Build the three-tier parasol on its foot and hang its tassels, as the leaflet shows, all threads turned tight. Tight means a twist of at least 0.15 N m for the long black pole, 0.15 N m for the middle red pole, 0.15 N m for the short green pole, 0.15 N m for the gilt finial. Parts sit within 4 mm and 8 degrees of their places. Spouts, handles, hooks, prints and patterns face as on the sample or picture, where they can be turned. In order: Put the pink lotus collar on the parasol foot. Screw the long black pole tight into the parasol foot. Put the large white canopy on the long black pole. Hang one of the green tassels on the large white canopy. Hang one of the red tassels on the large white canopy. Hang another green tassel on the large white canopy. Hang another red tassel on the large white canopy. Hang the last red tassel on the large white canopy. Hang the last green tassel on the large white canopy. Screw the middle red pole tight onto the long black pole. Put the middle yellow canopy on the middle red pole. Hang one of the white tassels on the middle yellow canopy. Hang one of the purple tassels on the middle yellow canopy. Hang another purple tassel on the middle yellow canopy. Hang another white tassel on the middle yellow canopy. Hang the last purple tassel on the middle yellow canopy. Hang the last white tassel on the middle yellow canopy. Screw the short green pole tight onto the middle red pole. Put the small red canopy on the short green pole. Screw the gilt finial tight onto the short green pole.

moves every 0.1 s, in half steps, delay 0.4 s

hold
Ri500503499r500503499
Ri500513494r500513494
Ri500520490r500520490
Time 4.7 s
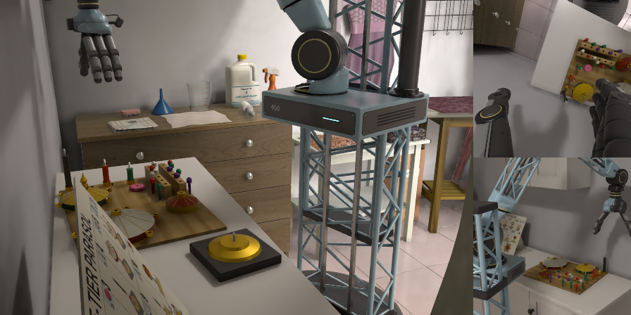C517 R396540593500600500562500421152t500408676i530590678m500590678r470590678e499421600

Ri500527483r500527483
Ri500521485r500521485
Ri500513490r500513490
Ri500507494r500507494
hold
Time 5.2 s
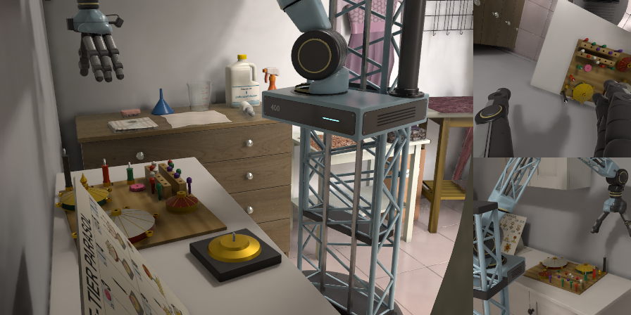C517 R396540593500600500562500421152t500408676i530606671m500590678r470606671e499421600

hold
R510504495
R527512486500502500500
R551522473500504500500
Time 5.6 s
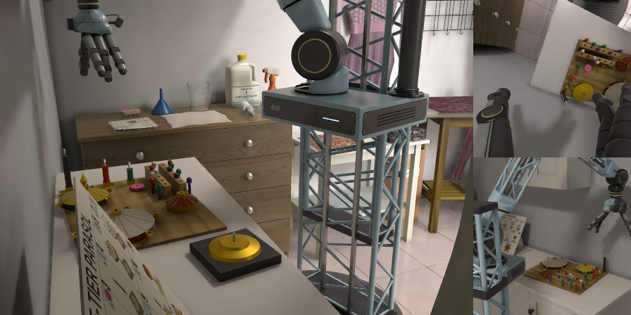C517 R396540593500600500562500421152t500407676i530624658m500590678r470624658e499421600

R573532460500506500500
R586538449500506500500
R592540443500508500500
R590540440500508500500
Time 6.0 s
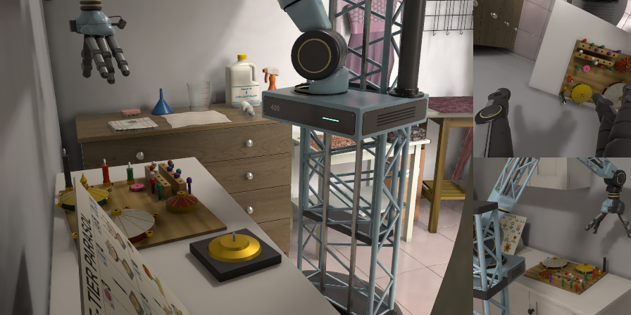C517 R401543590500600500561500420152t500407676i530625657m500590678r470625657e502419598

R587542436498508499500
R583542431498506499500
R582540426498506499500
R578538421501508498500
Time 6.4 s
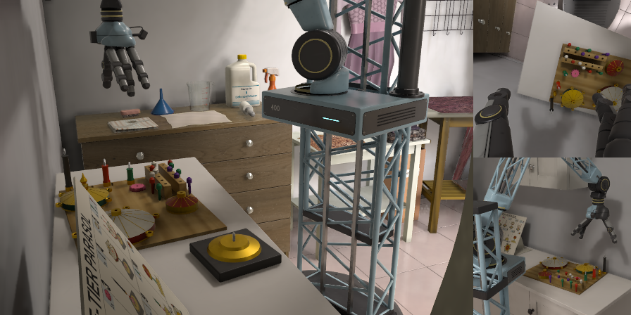C517 R416550581500600500557500418152t500407676i530625657m500590678r470625657e509415594

R575538417499508497500
R568538415498508499500
R564536413498508499500
R559534409498506499500
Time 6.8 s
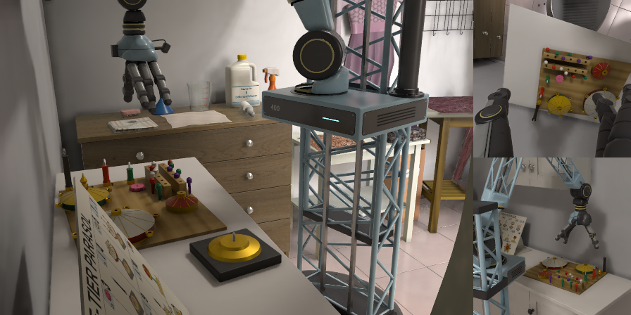C517 R433558566499600500553500415152t500407676i530625657m500590678r470625657e516412588

R552534410498506499500
R541528424
R528518445500504500500
R516508470
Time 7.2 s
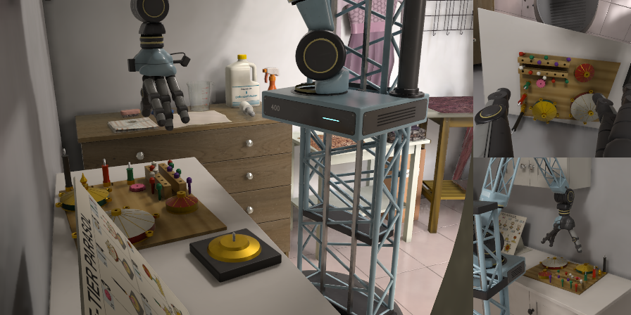C517 R447566549500600500547500412152t500407676i530625657m500590678r470625657e518411581

R507504488
hold
R500500500498500499500
hold
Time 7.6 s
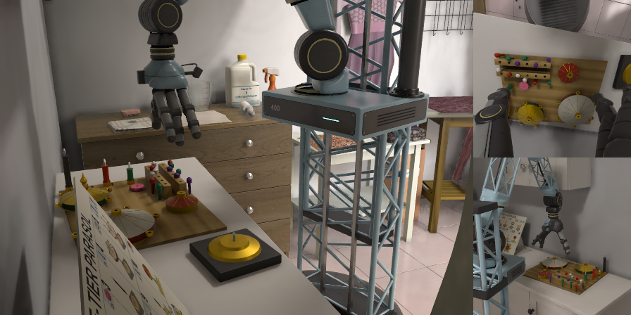C517 R455571535500600501544501410152t500407676i530625657m500590678r470625657e515412574

hold
hold
hold
R500502500e492498505
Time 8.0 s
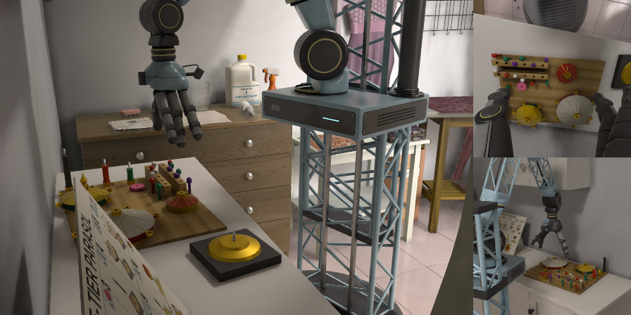C517 R455571534500600500544500410152t500407676i530625657m500590678r470625657e515412575

Re486494503
Re481488500
Re479484497
Re473480495
Re467478492
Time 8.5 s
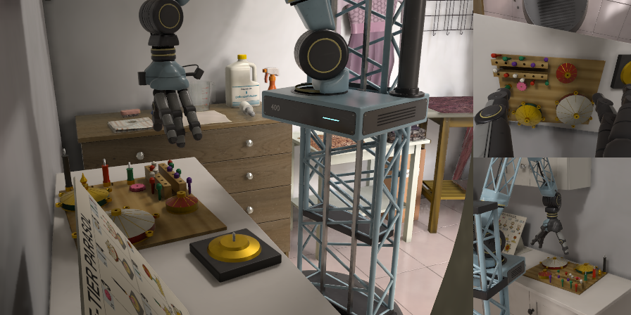C517 R455572534500600500544500410152t500407676i530625657m500590678r470625657e514412575

Re463476492
Re462476489
Re462476486
Re463476485
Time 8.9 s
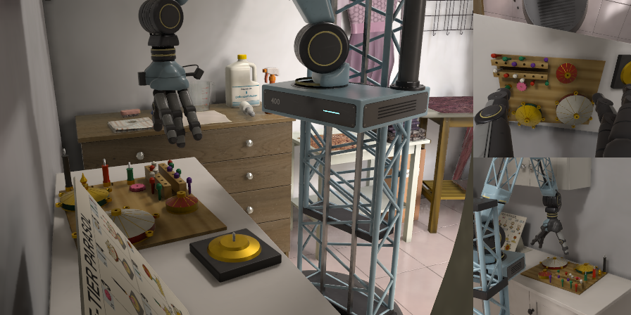C517 R455572534500600500544500410152t500407676i530625657m500590678r470625657e510409575

Re463476485
Re464476483
Re466478482
R502500501e471482483
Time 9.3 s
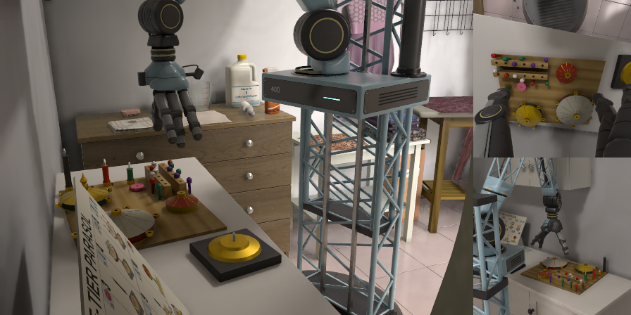C517 R455572534500600500544500410152t500407676i530625657m500590678r470625657e502404572

Re478484487
R502498501e484488488
Re489490491
hold
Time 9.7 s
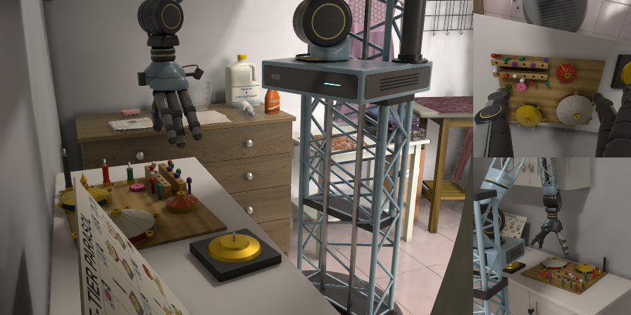C517 R455572534500600500544500410152t500407676i530625657m500590678r470625657e495400569

hold
hold
hold
hold
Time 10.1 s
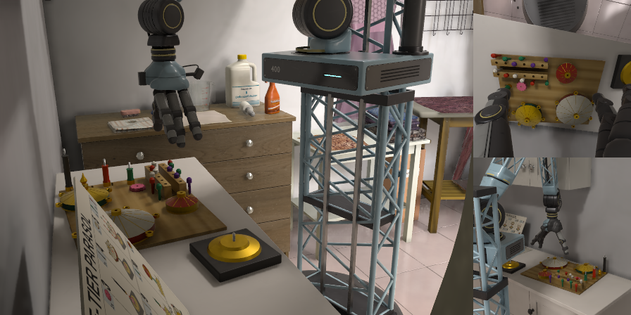C517 R455572534500600500544500410152t500407676i530625657m500590678r470625657e491397567

hold
Re495500509
Re491502518
Re489504526
Re488506528
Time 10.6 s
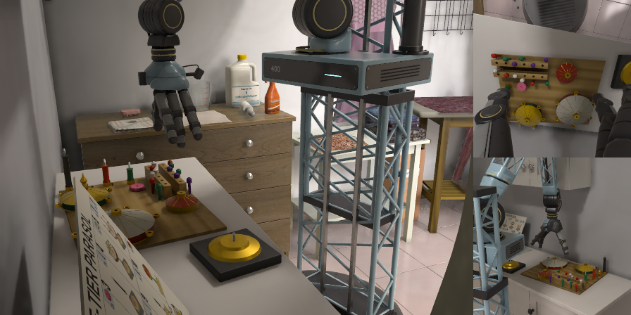C517 R455572534500600500544500410152t500407676i530625657m500590678r470625657e491397567

Re487506529
Re487506529
Re487508529
Re486508531
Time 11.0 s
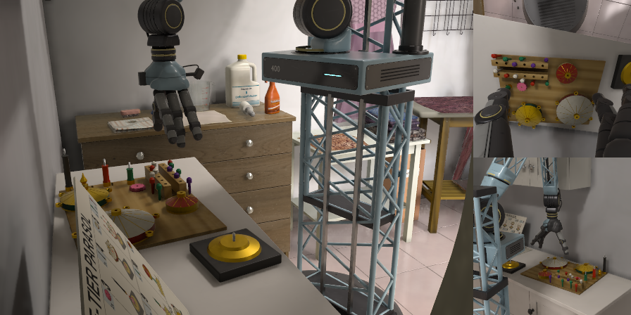C517 R455572534500600500544500410152t500407676i530625657m500590678r470625657e489398569

R501500498e488508532
Re487510534
Re486510536
Re484512535
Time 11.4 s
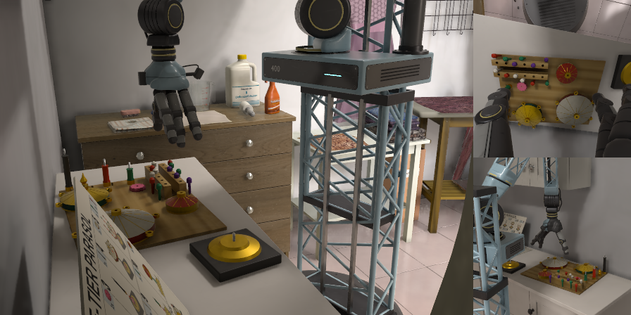C517 R455571535500600500544500410152t500407676i530625657m500590678r470625657e487399575

Re483512536
Re485514537
Re484516539
Re482518541
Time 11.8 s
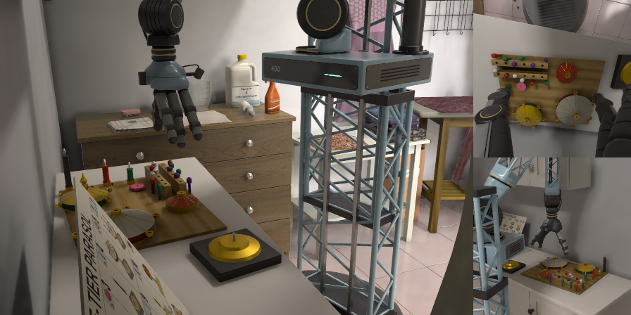C517 R455571534500600500544500410152t500407676i530625657m500590678r470625657e484401582

Re481518543
Re481520543
Re482522545
Re481526547
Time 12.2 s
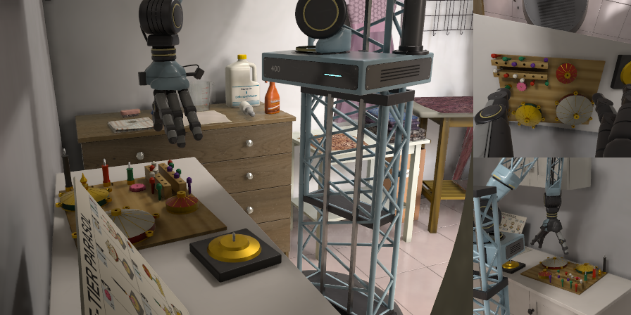C517 R455572534500600500544500410152t500407676i530625657m500590678r470625657e481404589

Re480528549
Re478530548
Re480532549
Re479536550
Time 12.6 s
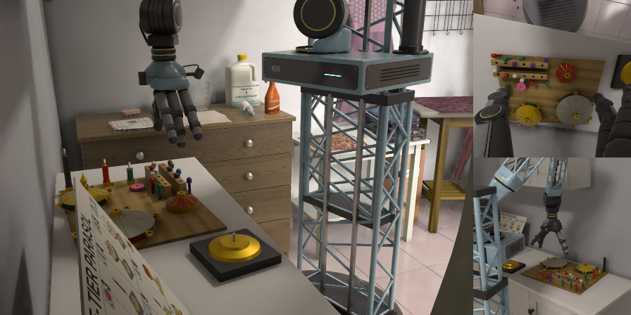C517 R455572534500600501544500410152t500407676i530625657m500590678r470625657e477408597

Re478540552
Re478542552
Re476546551
R501500498e476550551
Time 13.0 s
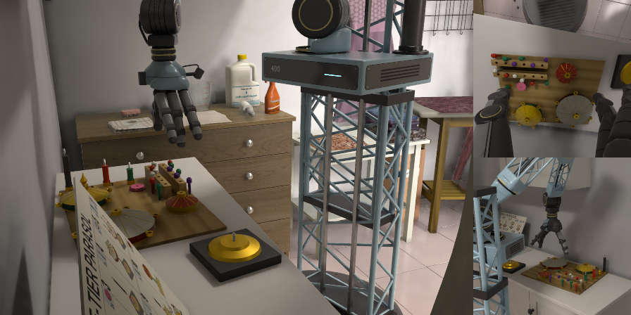C517 R455571534500600501544501410152t500407676i530625657m500590678r470625657e473414607

R501500498498500499500e478552552
Re479556550
Re478560548
Re478564548
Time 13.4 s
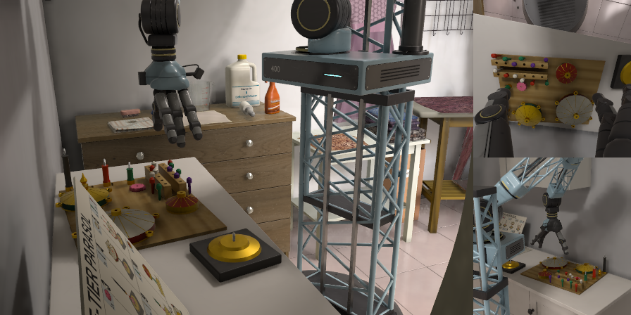C517 R455571534500600500544500410152t500407676i530625657m500590678r470625657e467425620

Re479566546
Re480570544
Re481572540
Re482574538
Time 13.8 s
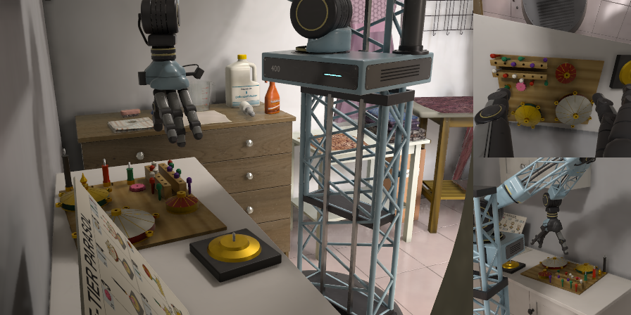C517 R455571534500600500544500410152t500407676i530625657m500590678r470625657e464434627

Re483576536
Re485580533
Re486582531
Re486586527
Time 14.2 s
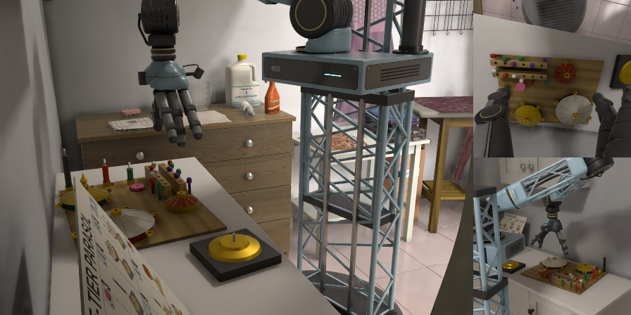C517 R455571534500600500544500410152t500407676i530625657m500590678r470625657e460448636

Re488582523
Re489586519
Re491586515
Re493584512
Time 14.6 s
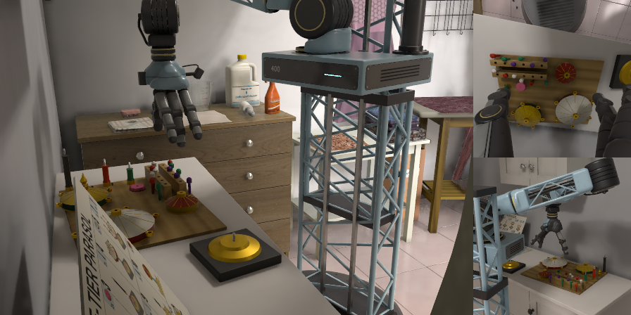C517 R455571534500600500544499410152t500407676i530625657m500590678r470625657e457464644

Re496556507
hold
hold
hold
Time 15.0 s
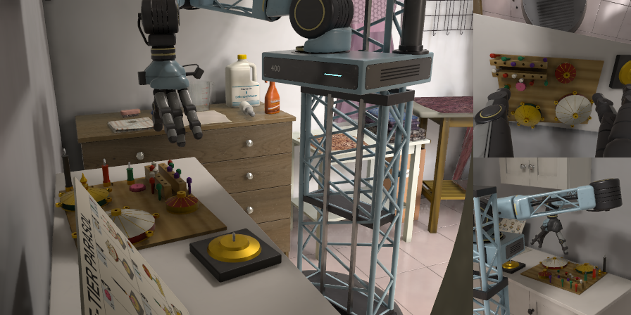C517 R455571534501600500544499410152t500407676i530625657m500590678r470625657e455482648

R488508509502506501500t500501500m500499500e503504507
R475516518502512501500t500505500m500495500e508510514
R457528533502518501500t500508500m500492500e515520525
R443538540500522500500t500510500m500491500e522520534
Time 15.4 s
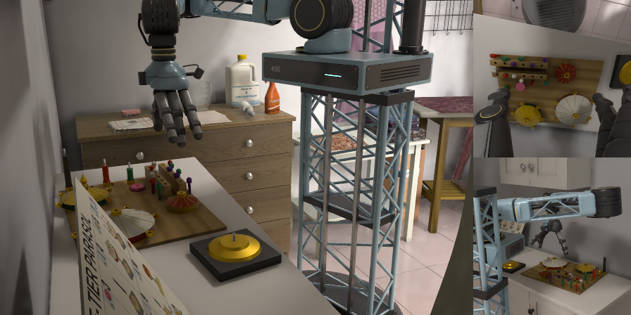C517 R455572534500600500544500410152t500407676i530625657m500590678r470625657e454489649

R432546548499526502500t500510499m500490499e526528539
R428548550499528502500t500509499m500490499e524528533
R427548552499526502500t500507500m500490500e524526531
R430550551500526500500t500506500m500490500e522528530
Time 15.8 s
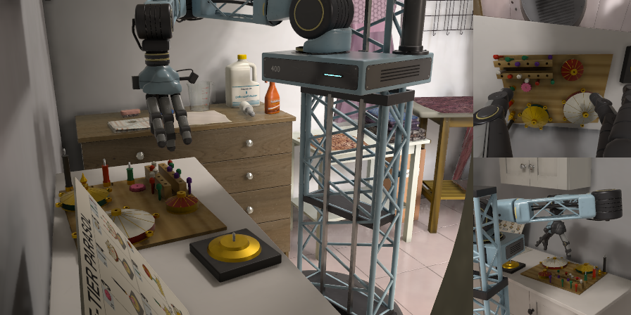C517 R449576539500600501536501407146t500414676i530625657m500583679r470625657e456491652

R437550546502522501500t500506500m500489500e515530518
R450550537501518503500t500507500m500489500e510530511
R470546519501512503500t500508499m500489500e505524508
R488534509499508502500t500508499m500489500
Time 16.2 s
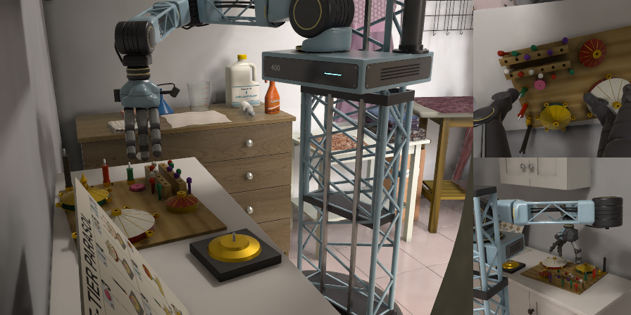C517 R434586549500600500518500402123t500424676i530625657m500570678r470625657e461496659

R499520502t500508500m500489500
Rt500509500m500489496
Rt500509500m500489490
Rt500510500m500493493
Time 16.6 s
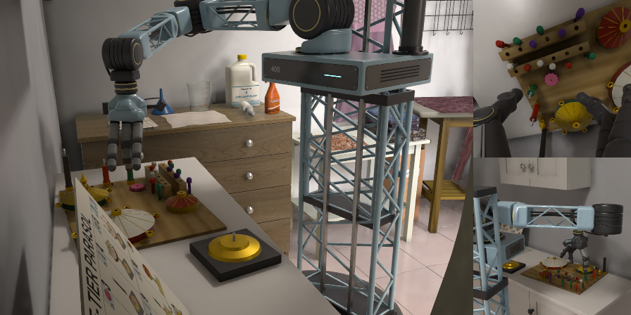C517 R426595556500600500506500400100t500433676i530625657m500556678r470625657e463502662

Rt500509500m500495492
Rt500509498
Rt500510493
Rt500511488
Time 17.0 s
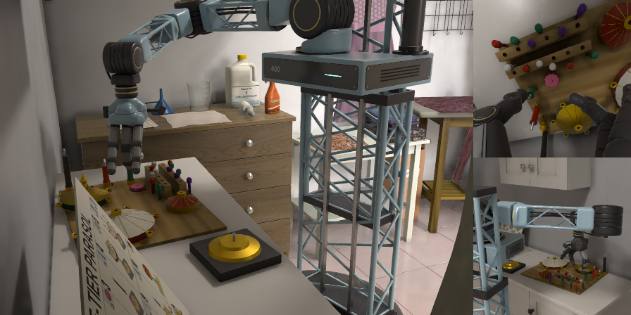C517 R426597556500600500505500400076t500442676i530625657m500541671r470625657e463503662

Rt500508498i500498502m500493498r500498502
Rt500499500i500500501m500501500r500500501
Rt500501496m500502500
R500506500t500504498i500499501m500496499r500499501
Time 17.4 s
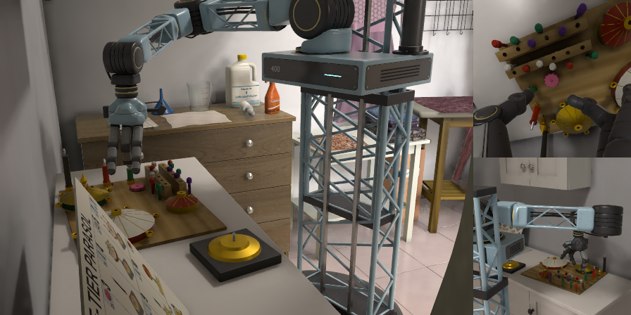C517 R426597556500600500505500400060t500454672i530625657m500538666r470625657e463503662

R504518500t500510497i500495504m500486496r500495504
R506532501t500499497i500501499m500502500r500501499e502524501
R509540501t500497497m500507502e502528501
R506544501e499526497
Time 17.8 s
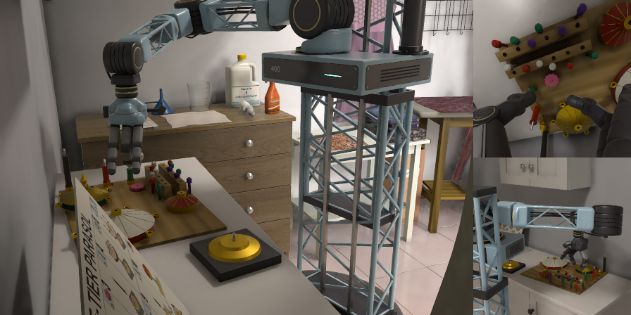C517 R426597556500600500505500400054t500460667i530624658m500537665r470624658e463503662

R504542500e499524497
R503540499e499528495
R502540501e499524495
R500536500e499522495
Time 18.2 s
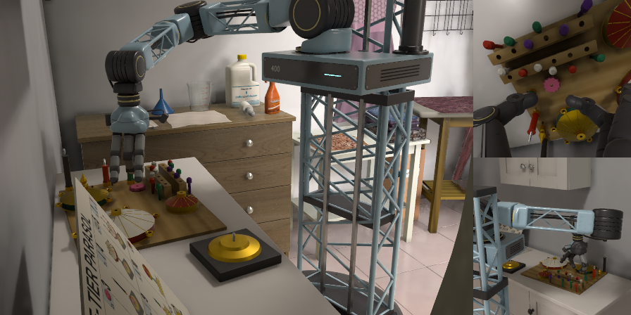C517 R427604556500600500505500400051t500462663i530624658m500536665r470624658e463507662

R500530500e499518495
R500520500e499514495
R500510500
hold
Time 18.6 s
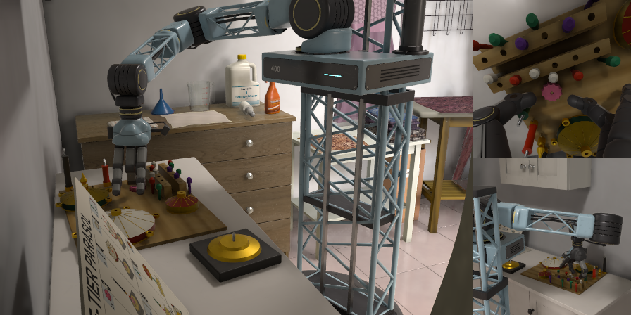C517 R427613556500600500505500400055t500460663i530624657m500538665r470624657e463513661

hold
hold
R500500500
R500504500
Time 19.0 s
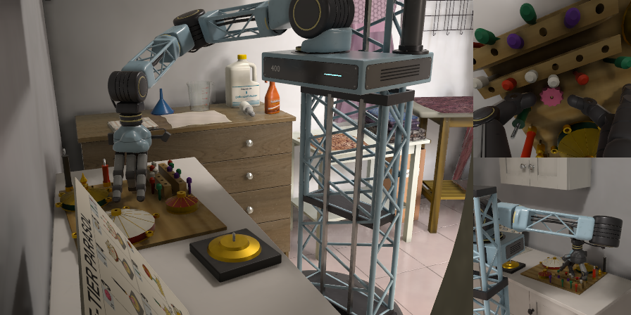C517 R427616556500600500505500400055t500460663i530624657m500538665r470624657e463515661

R500506500
hold
R501504498
hold
R500504500
R500500500
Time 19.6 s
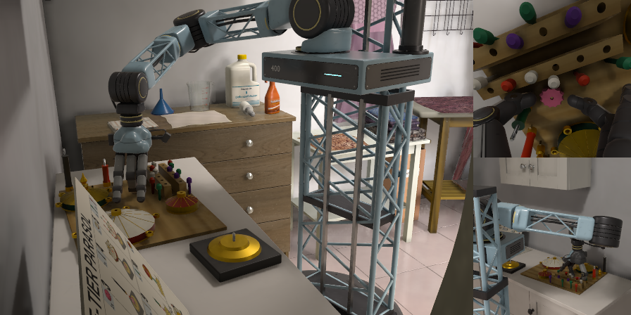C517 R427616556500600500505500400055t500460663i530624657m500538665r470624657e463515661

hold
hold
hold
hold
Rt500501499
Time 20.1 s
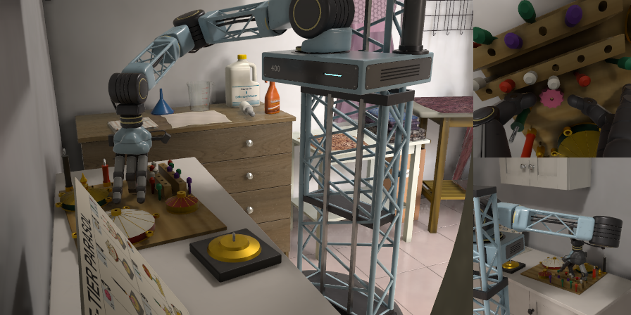C517 R427617556500600500505500400055t500460663i530624657m500538665r470624657e463515661

R500502500t500504495m500498496
R500506500t500503497m500499500
R500510500t500503499i500497503m500496500r500497503
Rt500498502i500500499m500500499r500500499
Rt500501498i500501499m500497497r500501499
R502504501t500503498m500496497
Rm500496498
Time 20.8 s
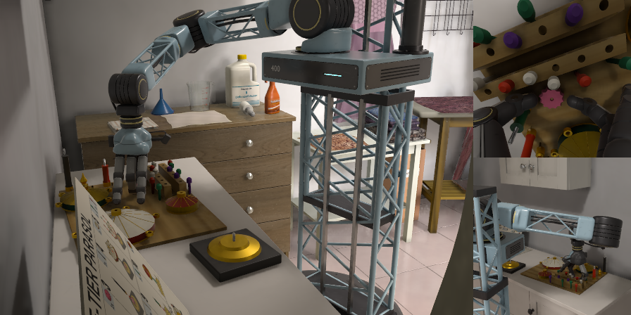C517 R427617556500600500505500400049t500463660i530624658m500536664r470624658e463515661

Rt500503499m500497499
Rm500495500
Rt500502500m500495500
Rt500503500i500499501m500498499r500499501
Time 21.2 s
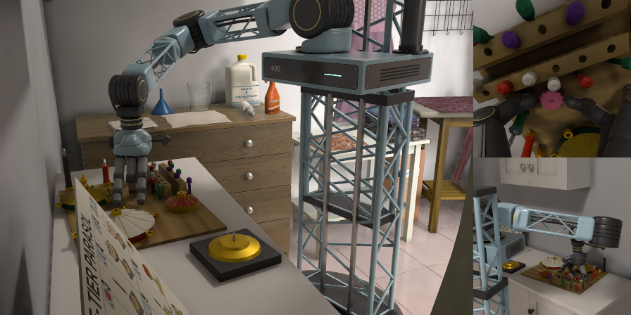C517 R427618556500600500505500400045t500465658i530625656m500533661r470625656e463516661

R500500500t500505499i500494505m500497498r500494505
Ri500493506r500493506
Ri500493506m500496498r500493506
Rt500504499i500492506r500492506
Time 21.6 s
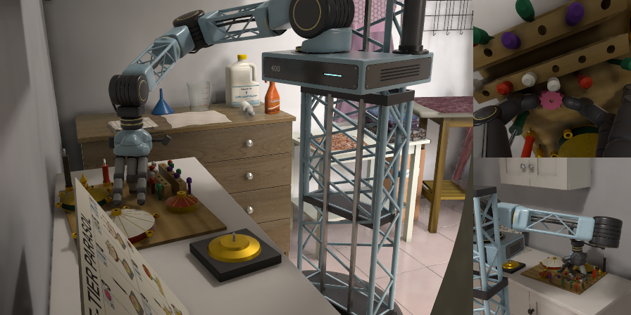C517 R427618556500600500505500400040t500466658i530625657m500530661r470625657e463516661

Ri500492506r500492506
hold
Ri500493505r500493505
hold
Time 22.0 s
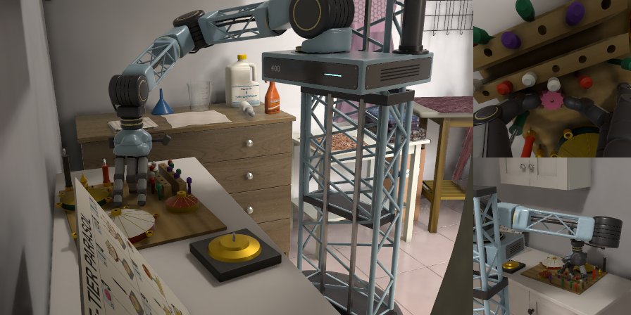C517 R427618556500600500505500400040t500468658i530618663m500531660r470618663e463516661

R500500500
hold
R500498500
R500486500
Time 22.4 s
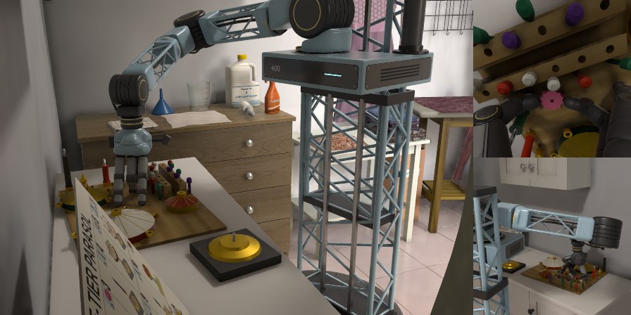C517 R427618556500600499505499400039t500468658i530614666m500530660r470613666e463516661

R500468500e495478497
R500444500i500497501m500498500r500498501e497466501
R500424500i500498501e499456502
R516426481503496499500i500497501m500497499r500498501e489456491
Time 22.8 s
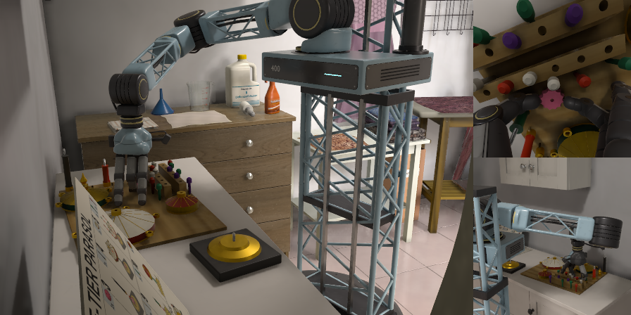C517 R427617556500600499505499400038t500468658i530611668m500529659r470611668e463516661

R535442453501492498500i500497502m500496499r500497501e478470478
R553470427500486500500e465490458
R563488414500484500500e454502440
R569500408501484498500e449512430
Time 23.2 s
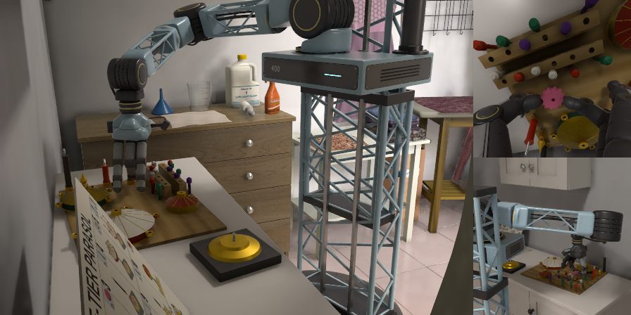C517 R427605556499600500505500400037t500470658i530607670m500530660r470608670e463509662

R568498406501484498500e447510421
R569500408500482500500e450514416
R569500408500482500500e451512415
R569500408498484499500e454510409
